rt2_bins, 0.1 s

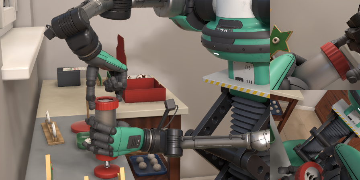R 485 -33 193, -1 1 -100, -98 -22 1, 49, tips 15 3 125, 15 91 125, 6 44 74, -10 40 66, -21 39 60. L 513 -69 128, 54 -82 19, -82 -56 -10, 5, tips 22 -26 126, 24 -56 122, 6 -37 103, -10 -35 100, -28 -75 110. Camera 967 813 453, -54 -81 -24, -83 56 -1

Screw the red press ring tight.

0 128 128 128 128 128 128 124 128 128 128 128 128 128 128 128 128 128 128 128 128 128 128 128 128 128 128 128 128 255 128 128 128 128 128 128 128 128 128 128 128 128 128 128 128
